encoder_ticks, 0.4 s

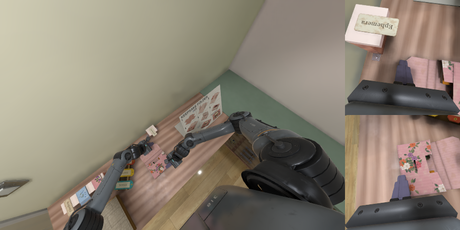R joints 21 40 -79 98 -30 -17 -160, 254 -39 41, 0 60 -80, 100 1 0, 0. L joints 43 15 -85 61 -34 -9 -156, 456 -41 27, 10 -53 -84, -99 -1 -11, 0. Torso joints 691. Base. Camera 207 -41 923, 33 -29 -90, -65 -76 0
2290,2507,1154,3163,1708,1849,227,0,2532,2216,1085,2744,1656,1942,272,0,691,0,0,2048

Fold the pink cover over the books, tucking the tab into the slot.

2286,2501,1149,3149,1713,1846,221,0,2551,2246,1111,2824,1561,1930,354,0,690,0,0,2048
